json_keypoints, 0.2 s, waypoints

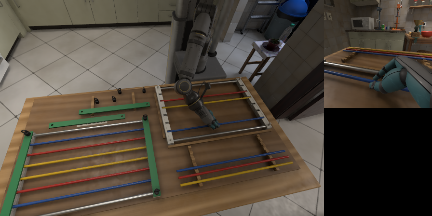R 548 -83 29, 13 72 -68, 99 -9 10, 0, tips 13 32 105, 13 49 105, 6 35 60. Base. Camera 829 -414 612, -55 16 -82, 19 98 6
{"arm": {"points": [532.2, -169.5, 111.0, 538.4, -82.1, 28.4, 558.2, -83.9, 30.4], "thumb": [12.6, 31.7, 104.9], "index": [13.3, 48.9, 105.4], "middle": [5.6, 35.4, 59.7]}, "base": [0.0, 0.0, 0.000]}

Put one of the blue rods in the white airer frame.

{"arm": {"points": [532.1, -170.5, 107.6, 538.8, -82.2, 25.9, 558.6, -84.1, 28.0], "thumb": [12.6, 29.8, 105.1], "index": [13.2, 50.7, 105.6], "middle": [5.5, 36.7, 59.9]}, "base": [0.3, -0.6, 0.000]}
